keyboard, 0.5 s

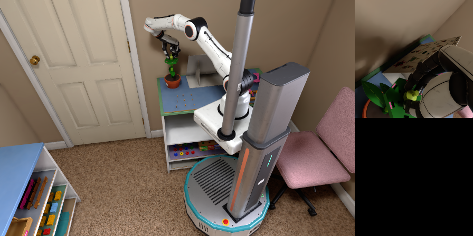R -74 747 1531, 0 100 1, 91 0 41, 17, tips 21 47 176, 34 84 178, 9 86 177, -15 61 79, -31 60 72. Base. Camera 1766, -2 67 74, 100 4 0

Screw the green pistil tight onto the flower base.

> r1 e5 z6 thumb -1 -22 6 index 2 13 3 middle 0 13 4
